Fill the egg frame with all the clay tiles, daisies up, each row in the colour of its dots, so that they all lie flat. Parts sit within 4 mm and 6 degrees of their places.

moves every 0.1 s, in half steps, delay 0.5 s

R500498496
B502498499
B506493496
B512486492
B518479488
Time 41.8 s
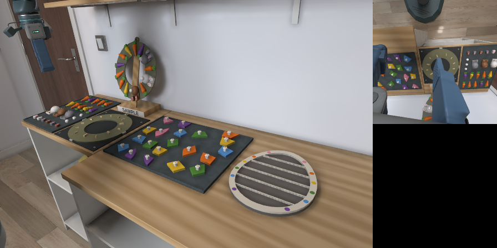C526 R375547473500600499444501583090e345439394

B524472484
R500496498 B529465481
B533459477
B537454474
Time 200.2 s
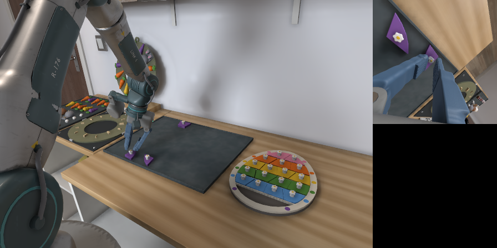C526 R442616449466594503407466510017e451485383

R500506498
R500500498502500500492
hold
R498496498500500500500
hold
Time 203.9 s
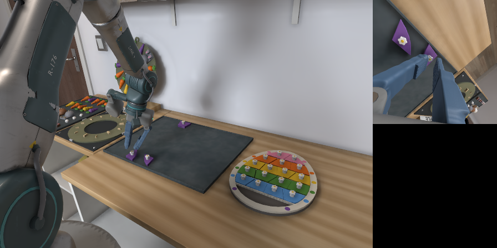C526 R443613447468595503406468509017e451482380

R492538499
R498520498
R498504498
R498500496500500500492
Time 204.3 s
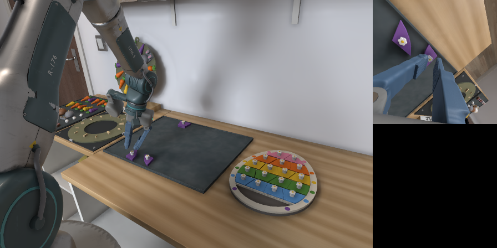C526 R443613447468595503406468510017e451482380

R498498498
hold
hold
R500494498
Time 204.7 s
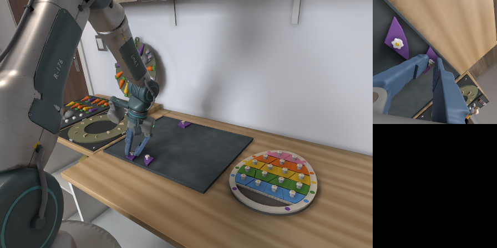C526 R442620447466594503407466509017e452486384

R500478498500502500495
R504462496500502500504
R520460482500510500500
R545468469500518498500
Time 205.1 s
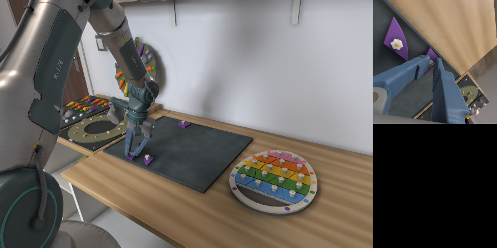C526 R442620447466594503407465510013e452486384

R575474452500532498500
R598476438498540498500
R609480428498546498500
R611486428496548498500
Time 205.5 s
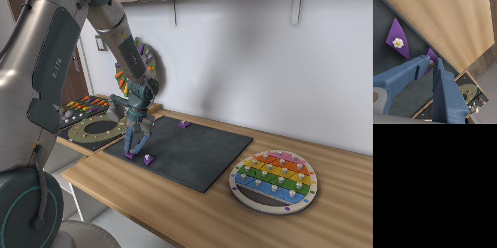C526 R442617447466594503407465510013e452484382

R611492428496548496500
R611494428496546496500
R611496428496546498500
R611496428496548498500
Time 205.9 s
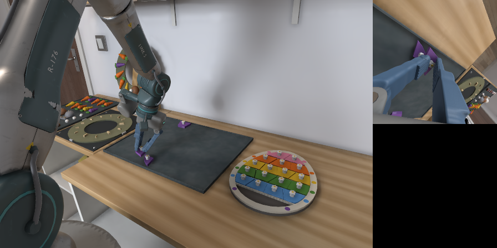C526 R456611438468594510411466529013e458477373

R613496428496548498500
R613496426496546498500
R613496426496546498500
R613496428496546498500
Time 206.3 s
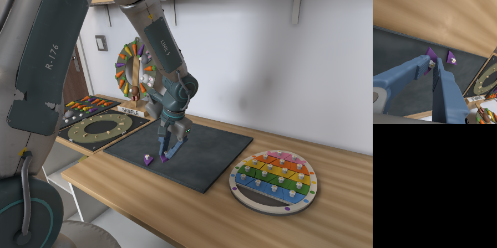C526 R479609424473595518425468557013e467472362

R613498428496548498500
R613500426496548498500
R613504426496548500500
R611506428496546500500
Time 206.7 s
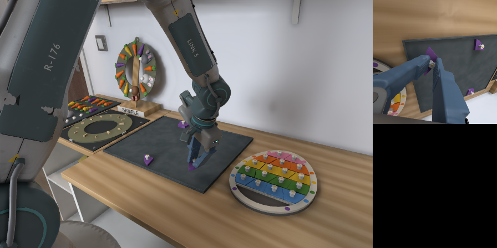C526 R502609410480595524448469580013e476471353

R600510435496542500500
R583514445496534498500
R558514462498524498500
R536510476498516498500
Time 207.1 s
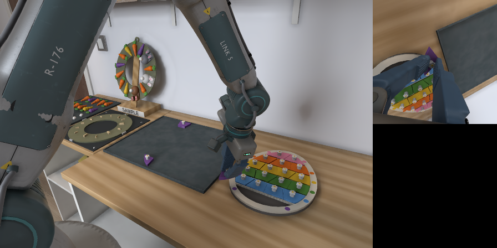C526 R525609396488595527477471593013e485472344

R517504488
hold
hold
hold
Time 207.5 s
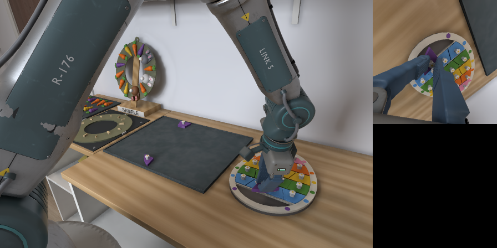C526 R546611383495596528506473596013e494475338

hold
hold
hold
R498498500
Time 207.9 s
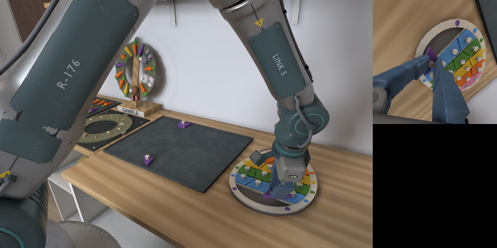C526 R551613380497596527512474596013e497477337

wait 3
R500510498502504502500
R500522498502506502500
R500526498
R498518500
R496510500
R498506498
R504502496
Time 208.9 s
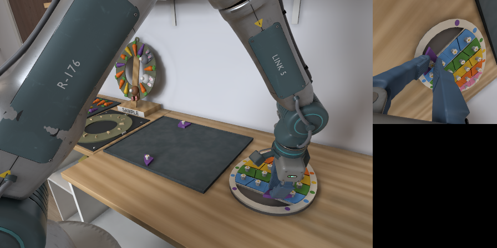C526 R551614381497596527513473596013e497477338

R510500495504500498500
R506500497513500493500
R502502496519500486500
R500502496515500488500
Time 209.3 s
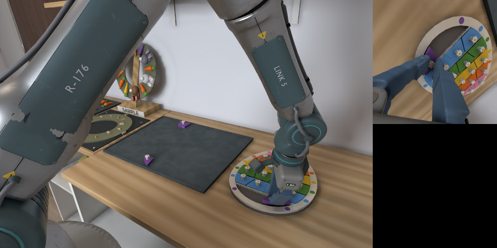C526 R551618381497596528515473595013e500480339

R500502496505500493510
R498502498500500498504
R498500500500500500500
hold
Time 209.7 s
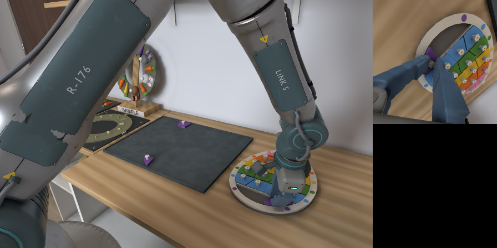C526 R552619380499595531514469594013e501480338

hold
hold
hold
R498480498
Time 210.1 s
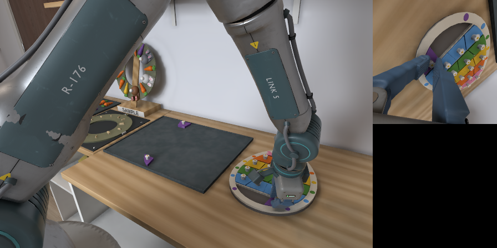C526 R552619380505593537512462592016e501479336

R494464503
R486460522
R473470549
R460478583498498500500
R449480606
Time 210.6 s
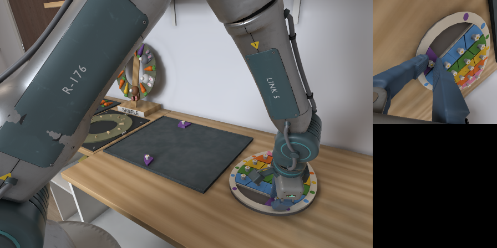C526 R552619380504593537512462592016e501479336

R444484616
R442488619
R444492618500498500500
R442496619
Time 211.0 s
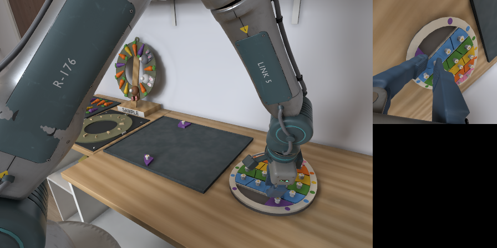C526 R549613386504593537512462592017e496476337

R444496616
R444496616
R444496616
R442496617500498500500
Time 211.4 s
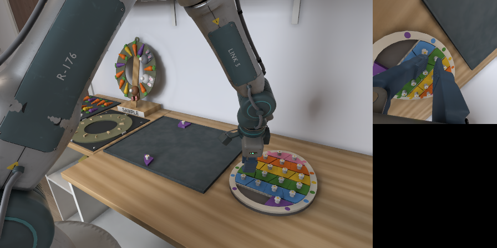C526 R537610410504593536512464592017e488475348

R444496616
R444496616
R444498616502498502500
R444498616
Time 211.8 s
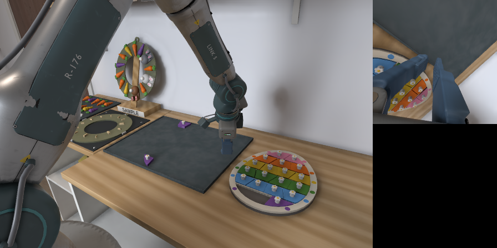C526 R526610434504593535511464593017e482479361

R444500616500498500500
R443502614
R443504614
R445508612
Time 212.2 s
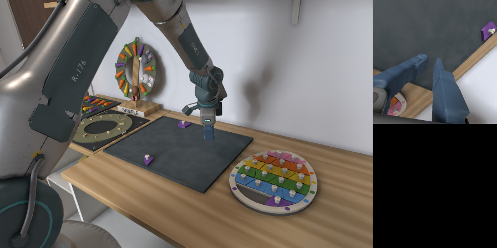C526 R514611458504594534510465593017e476485373

R450512602
R456514585502498500500
R470510559
R482508536
